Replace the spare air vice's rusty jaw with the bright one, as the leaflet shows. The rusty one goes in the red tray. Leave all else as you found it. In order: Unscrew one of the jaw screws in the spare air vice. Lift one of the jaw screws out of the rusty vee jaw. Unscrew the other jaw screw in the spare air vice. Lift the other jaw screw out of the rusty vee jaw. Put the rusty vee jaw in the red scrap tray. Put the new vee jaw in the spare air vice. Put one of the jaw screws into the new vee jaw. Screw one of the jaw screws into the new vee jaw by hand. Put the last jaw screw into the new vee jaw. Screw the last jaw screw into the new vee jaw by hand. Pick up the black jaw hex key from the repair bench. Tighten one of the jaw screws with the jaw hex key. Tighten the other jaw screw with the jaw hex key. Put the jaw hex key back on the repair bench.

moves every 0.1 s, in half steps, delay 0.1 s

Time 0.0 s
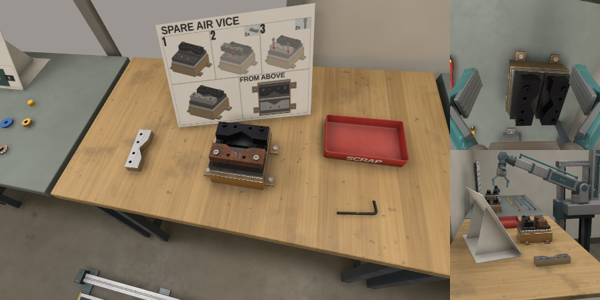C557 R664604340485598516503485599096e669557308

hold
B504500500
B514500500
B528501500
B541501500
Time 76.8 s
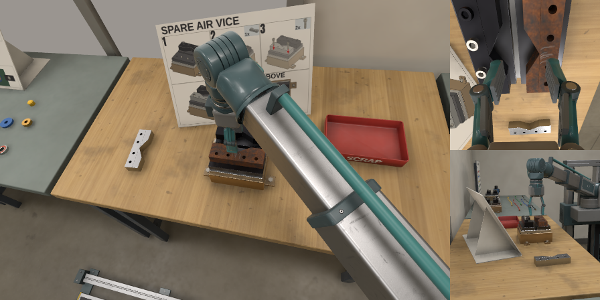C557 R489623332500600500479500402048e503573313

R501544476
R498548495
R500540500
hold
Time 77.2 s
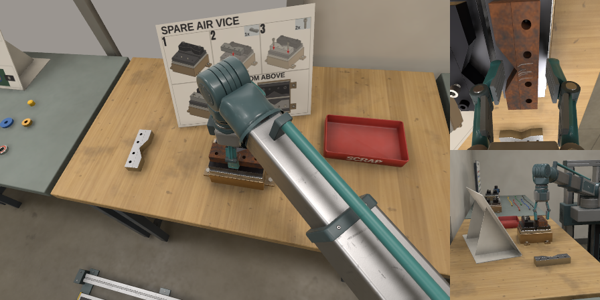C557 R489631329500600500479500402048e503579310

R500510500
hold
R500500500500500500460
R500500500500500500460
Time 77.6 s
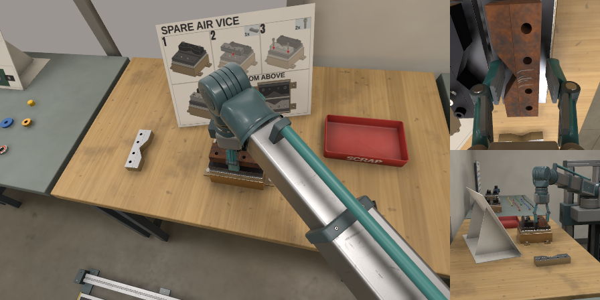C557 R489632329500600500479500402048e503580310

R500498500500500500460
R500500500500500500461
hold
hold
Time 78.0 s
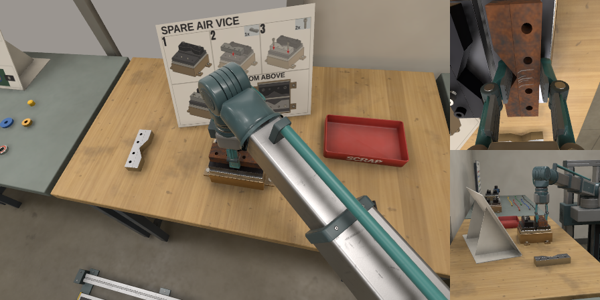C557 R489632329500600500479500402031e503580310

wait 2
R500492500
R500486500
R500480500
R500472500
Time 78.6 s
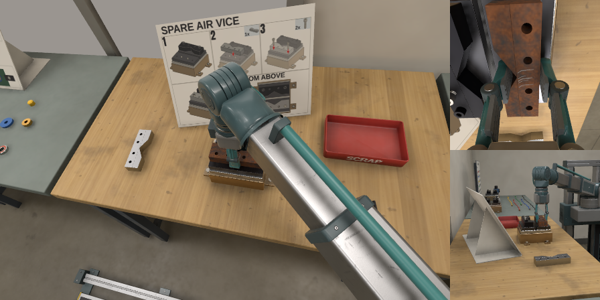C557 R489632330500600500479500402030e503580310

R500470500
R502460501
R506444501
R521428504
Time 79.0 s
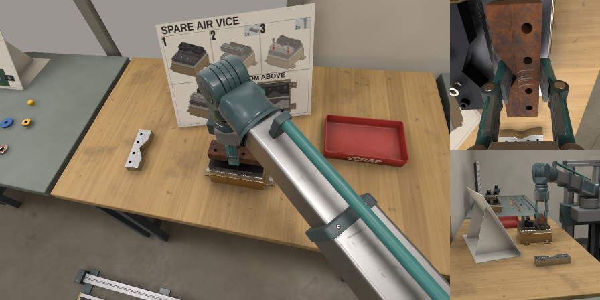C557 R489628330500600500479500402030e503577310

R561436513
R603456526
R639478536
R651488539
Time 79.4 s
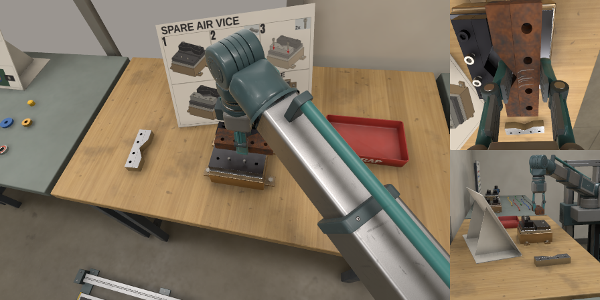C557 R498618332500600500479500402030e511568312

R652494538
R652494538501502498500
R653494539
R652492540
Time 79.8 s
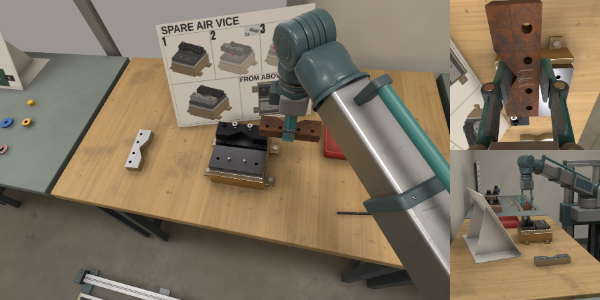C557 R524618338500600500479500402030e534568316

R652494540
R651498539
R650512537
R640532534
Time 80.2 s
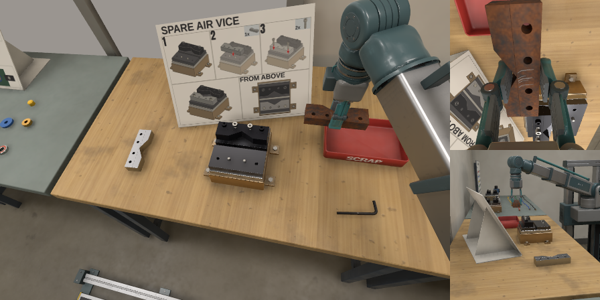C557 R551618345500600500478500402030e557568322

R611564528500502500500
R578586520
R540586509
R516568504
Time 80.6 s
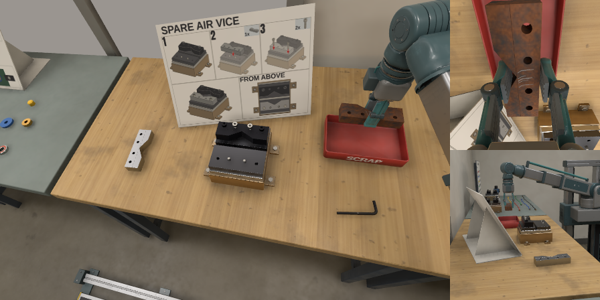C557 R572628350500600499478499403030e576577326

R503536499
hold
hold
R500494500
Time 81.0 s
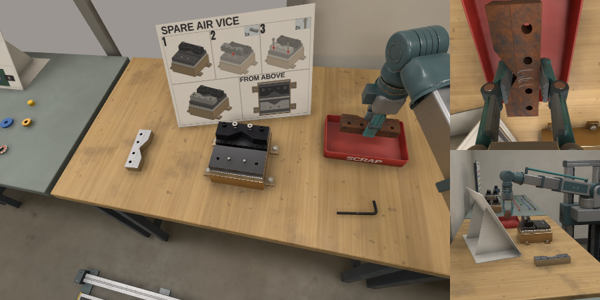C557 R574637350500600499478499403030e577585326

hold
R500498500
R499512497503496499500
R499528497503494499500
R499546497
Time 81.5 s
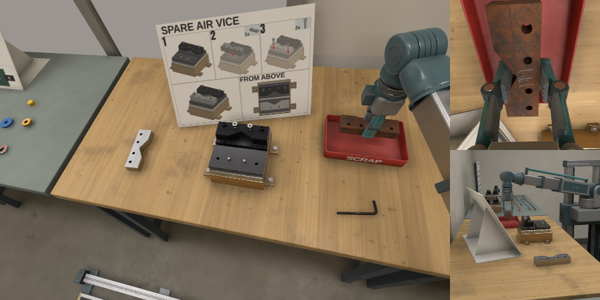C557 R574639350500600500479500402030e577586326

R501550498500496500500
R501544498
R501532498
R501520498
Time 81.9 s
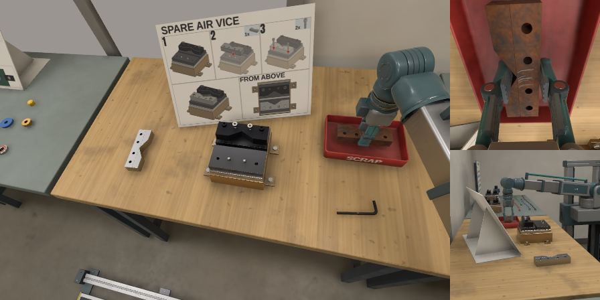C557 R574648350500600500481500402030e577594325

R501514498
hold
R500498500
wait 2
R500494500
hold
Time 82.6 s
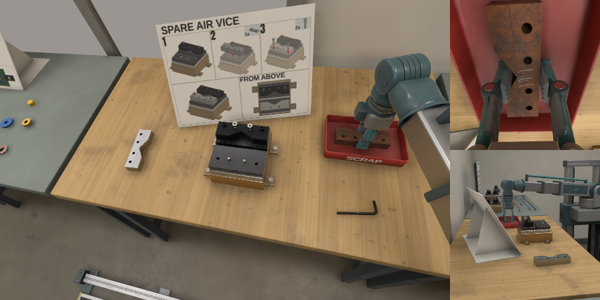C557 R574651350500600500481500402030e577597325

hold
hold
R500500500500500500517
hold
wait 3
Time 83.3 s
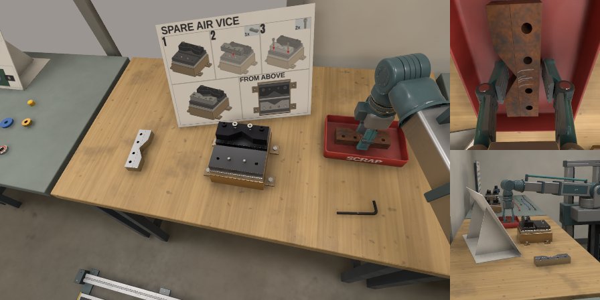C557 R574651350500600500481500402045e577597325

hold
R501492498
R501474498
R498446499
R496412500
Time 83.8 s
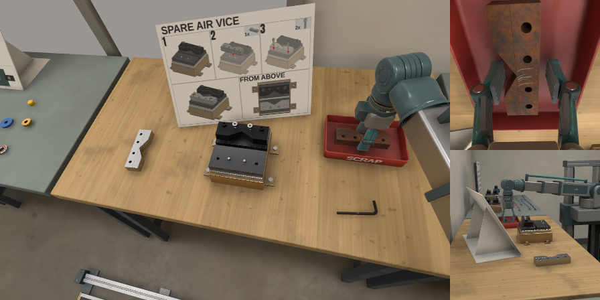C557 R574649350500600500481500402048e577594325

R485386499502504501522
R463372497501510503500
R434378493503518504500
R402400490503526506500
